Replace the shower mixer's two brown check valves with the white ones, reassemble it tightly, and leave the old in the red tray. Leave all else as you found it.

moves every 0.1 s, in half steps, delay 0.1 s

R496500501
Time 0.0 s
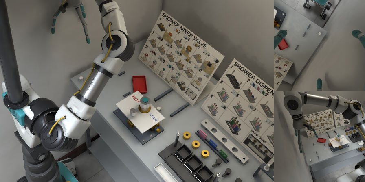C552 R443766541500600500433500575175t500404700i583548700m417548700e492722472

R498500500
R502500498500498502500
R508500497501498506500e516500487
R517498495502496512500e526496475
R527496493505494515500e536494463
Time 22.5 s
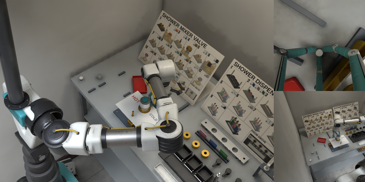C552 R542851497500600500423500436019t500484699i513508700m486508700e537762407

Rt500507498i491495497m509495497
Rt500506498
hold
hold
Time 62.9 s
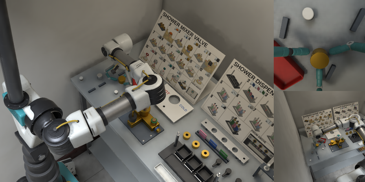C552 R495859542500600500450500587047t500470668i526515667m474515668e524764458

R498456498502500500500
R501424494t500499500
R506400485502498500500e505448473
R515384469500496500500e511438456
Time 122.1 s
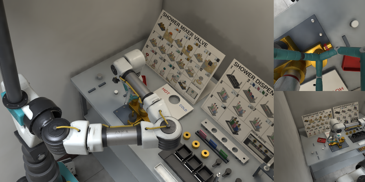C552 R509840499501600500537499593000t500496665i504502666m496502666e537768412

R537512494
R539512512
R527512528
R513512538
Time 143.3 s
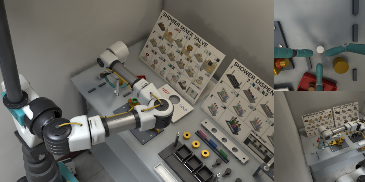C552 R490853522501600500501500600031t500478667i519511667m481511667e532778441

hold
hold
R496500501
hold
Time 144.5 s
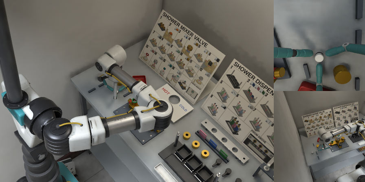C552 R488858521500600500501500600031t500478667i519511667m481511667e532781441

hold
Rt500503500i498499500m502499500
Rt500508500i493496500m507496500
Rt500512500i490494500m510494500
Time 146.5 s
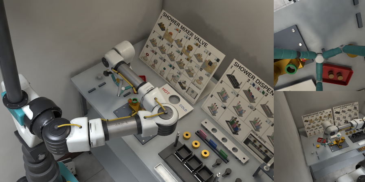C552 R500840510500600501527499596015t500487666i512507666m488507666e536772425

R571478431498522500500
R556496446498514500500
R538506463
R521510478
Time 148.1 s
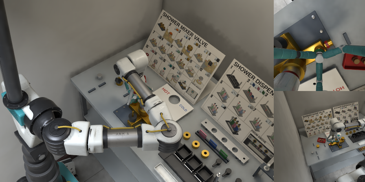C552 R511841499500600500537500593015t500487666i512507666m488507666e538772412

R498510500
R498510500
R498508500
R498506500
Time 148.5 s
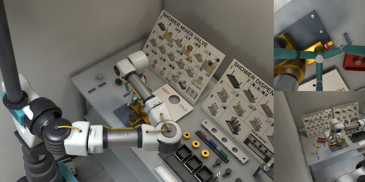C552 R511843499500600500537500593015t500487666i512507666m488507666e538773411

hold
hold
hold
Ri497498499m503498499
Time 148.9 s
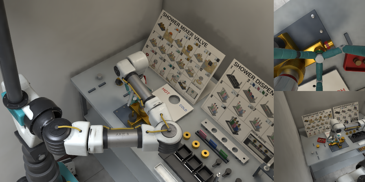C552 R512843499500600500537500593015t500487666i512507666m488507666e538773411

Rt500501500i499499500m501499500
R496500501t500499500i501500500m499500500
Ri501501500m499501500
Rt500498500i502501500m499501500
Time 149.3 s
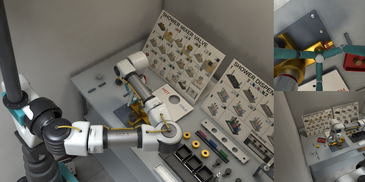C552 R512843499500600500537500593018t500485667i513508667m486508667e538773411

Rt500498500i502501500m498501500
Rt500495500i504502500m496502500
Rt500495500m496502500
Ri503502500
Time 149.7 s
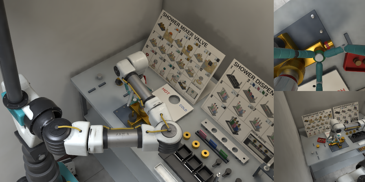C552 R511843499500600500537500593026t500481667i517510667m483510667e538773412

Rt500498501
hold
hold
R496486501500496498500
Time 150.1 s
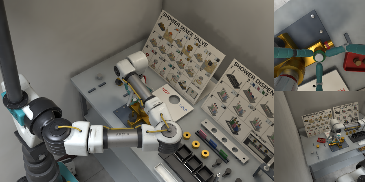C552 R511843499500600500537500593030t500479668i518511667m482510667e538773412

R495476505500492498500m499501501
R489472518500482498500i500500501
R480478536500474500500
R468490562500466500500
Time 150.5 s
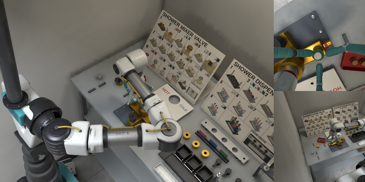C552 R510840502500600500529500596030t500479668i519511668m481511668e537772414

R456502587500462500500t500497500i502501500m498501500
R445516605500460498500t500492500i507504500m493504500e481504615
R440526614500460498500t500492500
R439534618500462500500
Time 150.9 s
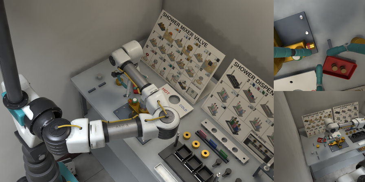C552 R505841514500600500512500599040t500473668i523513668m477513668e536772426

R439538616500462500500
R443546607500460500500
R451548594502460500500
R463544569502462500500
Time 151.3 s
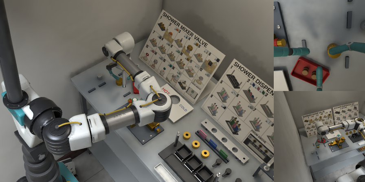C552 R496847532500600499490501600047t500470668i525515668m474515668e531775446

R475538545502468500500
R486526523
R491514510502488500500
hold
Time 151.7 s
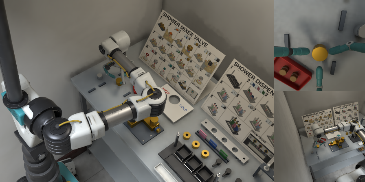C552 R492853539500600499474501596047t500470668i525515668m474515668e526779455

hold
hold
hold
R498512498
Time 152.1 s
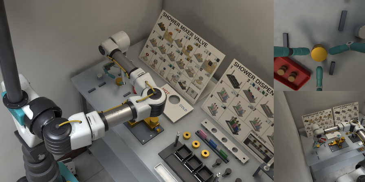C552 R492853540500600500473500596047t500470668i525515668m474515668e526779454

R498524498e501508496
R498534498
R498532498
R498524498
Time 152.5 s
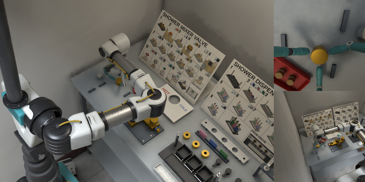C552 R492856539500600500473500596047t500470668i525515668m474515668e526780454

hold
hold
hold
Rt500503500i497498500m502499500
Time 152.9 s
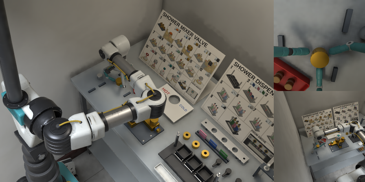C552 R492859539500600500473500596047t500470668i525515668m474515668e526781454

Rt500509500i492496500m507496500
Rt500512500i490494500m510494500
Rt500503498i497498498m504498498
Rt500502497i496497496m504497497
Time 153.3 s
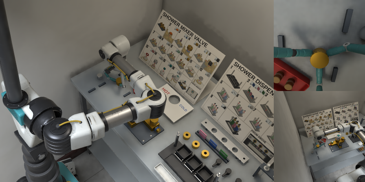C552 R492859539500600500473500596033t500478668i520512669m480512669e526781454

Rm504498496
Rt500505499i494497498m505497498
R496498501
Rt500504499
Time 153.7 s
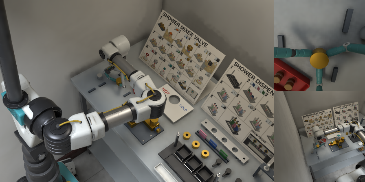C552 R492859539500600500473500596033t500478667i520512667m480511667e526781454

hold
hold
R500478498500502500500
R503458491500504500500
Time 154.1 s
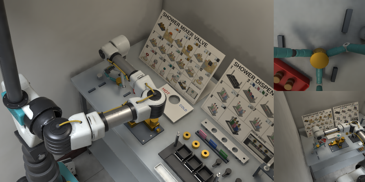C552 R492859539500600500473500596033t500478667i519512667m480511667e526781454

R511436472502508500500
R522426450500512500500
R535424423500512500500t500504497i494496497m506497497
R548428402500514500500t500505497i494495497m507497497e541460398
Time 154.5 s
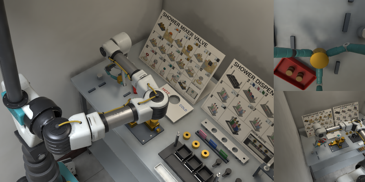C552 R495848533500600500478500598033t500478667i519512667m480511667e530776447

R555436385500512500500t500506497i493495496m507496496e542464379
R558444378498514500500m507496497e537470372
R558458376498514500500e530480367
R555468381498514500500e522488370
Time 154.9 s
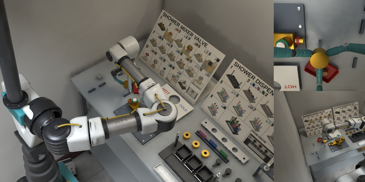C552 R505839515500600501485499599032t500478666i520511667m481512667e536771428

R546486399498514500500e515498388
R535502421498514500500e508506415
R521516454e503510449
R510522476498506500500e501512471
